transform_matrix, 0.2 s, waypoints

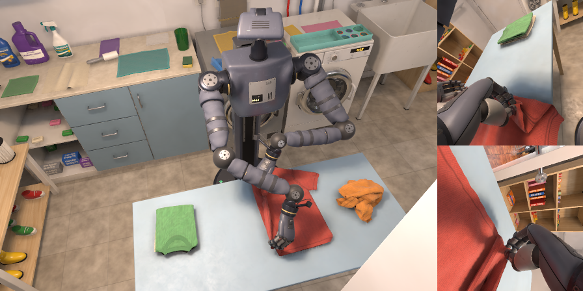R 664 -112 50, -1 -58 -81, 100 -1 0, 0, tips 17 48 121, 21 60 126, 5 55 124, -13 52 122, -27 54 109. L 363 -77 58, 0 -1 -100, -60 80 -1, 0, tips 17 -46 121, 22 -59 126, 4 -53 123, -13 -52 122, -28 -54 109. Base. Camera 1116 -384 1237, -65 11 -75, 23 97 -6
right matrix: 0.011 1.000 -0.008 0.664 0.812 -0.014 -0.583 -0.112 -0.583 0.000 -0.812 0.050; gripper: 0.000; thumb: 0.017 0.048 0.121; index: 0.021 0.060 0.126; middle: 0.005 0.055 0.124; ring: -0.013 0.052 0.122; little: -0.027 0.054 0.109
left matrix: -0.797 -0.605 0.003 0.363 -0.605 0.797 -0.006 -0.077 0.002 -0.006 -1.000 0.058; gripper: 0.000; thumb: 0.017 -0.046 0.121; index: 0.022 -0.059 0.126; middle: 0.004 -0.053 0.123; ring: -0.013 -0.052 0.122; little: -0.028 -0.054 0.109
base: 0.000 0.000 0.000

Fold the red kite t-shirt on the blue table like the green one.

right matrix: 0.013 1.000 -0.005 0.664 0.794 -0.013 -0.608 -0.106 -0.608 0.004 -0.794 0.048; thumb: 0.019 0.066 0.111; index: 0.020 0.042 0.118; middle: 0.005 0.050 0.121
left matrix: -0.791 -0.612 -0.001 0.362 -0.612 0.791 0.006 -0.064 -0.003 0.005 -1.000 0.052; thumb: 0.019 -0.066 0.110; index: 0.020 -0.039 0.118; middle: 0.005 -0.050 0.122
